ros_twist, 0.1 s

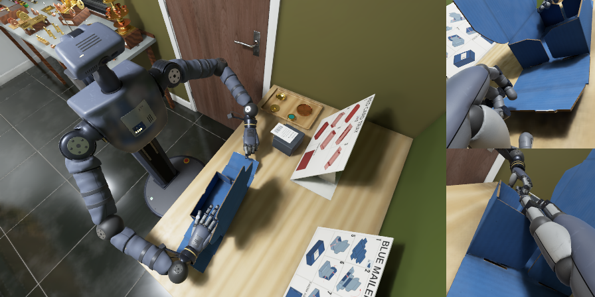R 518 -132 10, -16 57 -81, -2 82 58, 30, tips 56 104 74, 27 143 97, 4 154 102, -18 146 96, -38 122 86. L 464 246 34, 11 -39 -92, -60 71 -37, 29, tips 16 -16 107, 16 -77 108, 6 -44 74, -10 -40 66, -21 -39 59. Base. Camera 778 -205 969, -39 37 -84, 79 60 -9

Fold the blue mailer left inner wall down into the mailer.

right_twist: {linear: {x: 0.000, y: 0.000, z: 0.000}, angular: {x: 0.00, y: 0.00, z: 0.00}}
right_gripper: {position: 0.030}
right_thumb: {thumb_x: -0.014, thumb_y: 0.001, thumb_z: -0.001}
right_index: {index_x: 0.000, index_y: 0.000, index_z: 0.000}
right_middle: {middle_x: 0.000, middle_y: 0.000, middle_z: 0.000}
right_ring: {ring_x: 0.000, ring_y: 0.000, ring_z: 0.000}
right_little: {little_x: 0.000, little_y: 0.000, little_z: 0.000}
left_twist: {linear: {x: 0.005, y: -0.014, z: -0.026}, angular: {x: 0.06, y: 0.07, z: 0.14}}
left_gripper: {position: 0.029}
left_thumb: {thumb_x: 0.000, thumb_y: 0.000, thumb_z: 0.000}
left_index: {index_x: 0.000, index_y: 0.000, index_z: 0.000}
left_middle: {middle_x: 0.000, middle_y: 0.000, middle_z: 0.000}
left_ring: {ring_x: 0.000, ring_y: 0.000, ring_z: 0.000}
left_little: {little_x: 0.000, little_y: 0.000, little_z: 0.000}
cmd_vel: {linear: {x: 0.000, y: 0.000}, angular: {z: 0.00}}
